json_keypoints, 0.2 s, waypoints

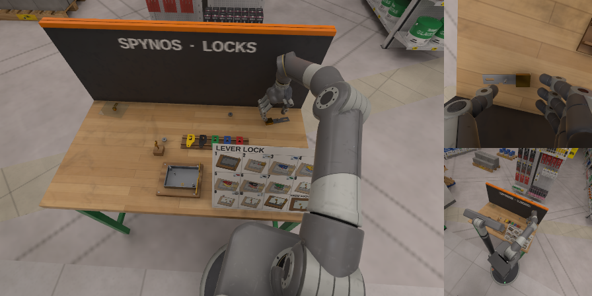R 783 137 928, 0 -1 -100, -44 90 -1, 79, tips 0 -52 176, 30 50 178, 0 50 178, -30 50 178. Base. Head 17 58. Camera 7 177 1736, 51 16 -84, 29 -96 0
{"arm": {"points": [782.3, 137.7, 1048.4, 804.6, 92.1, 928.9, 760.8, 181.4, 928.0], "thumb": [0.0, -52.3, 176.0], "index": [30.3, 50.4, 178.0], "middle": [0.0, 50.4, 178.0], "ring": [-30.3, 50.4, 178.0]}, "base": [0.0, 0.0, 0.000], "head": [0.297, 1.004]}

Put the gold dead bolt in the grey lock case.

{"arm": {"points": [783.7, 137.7, 1047.4, 807.6, 93.0, 927.7, 759.4, 180.4, 927.1], "thumb": [0.0, -52.7, 176.0], "index": [30.3, 50.9, 178.0], "middle": [0.0, 50.9, 178.0], "ring": [-30.3, 50.9, 178.0]}}
